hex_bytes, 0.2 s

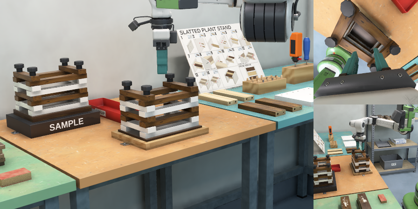R 10 267 1582, 0 100 0, 6 0 100, 44. Base. Camera 1280, -1 23 97, 100 3 0

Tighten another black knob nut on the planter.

73D80C80D8048032CB883800800800
